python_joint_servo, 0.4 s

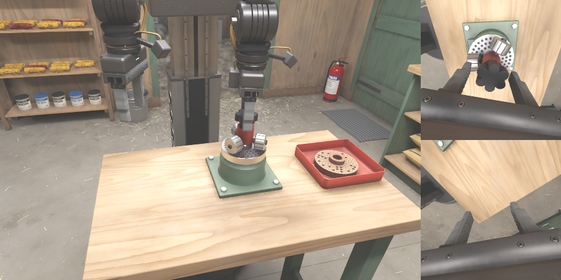R joints 104 37 -120 120 -66 0 105, 451 -260 202, 0 0 -100, 90 -43 0, 68. L joints 103 -8 -126 91 -52 12 -100, 485 -10 164, 0 -1 -100, 95 -31 0, 68. Torso joints 853. Base. Camera 1030 -253 462, -82 24 -52, 27 96 1
right.servo_j([1.819, 0.639, -2.089, 2.088, -1.153, -0.005, 1.839])
right.gripper.move(0.068)
left.servo_j([1.792, -0.137, -2.203, 1.581, -0.900, 0.213, -1.737])
left.gripper.move(0.068)
torso.move(0.853)
base.move(0.000, 0.000, 0.000)

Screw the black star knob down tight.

right.servo_j([1.820, 0.637, -2.089, 2.091, -1.154, -0.006, 1.843])
left.servo_j([1.851, -0.112, -2.170, 1.631, -0.920, 0.243, -1.728])
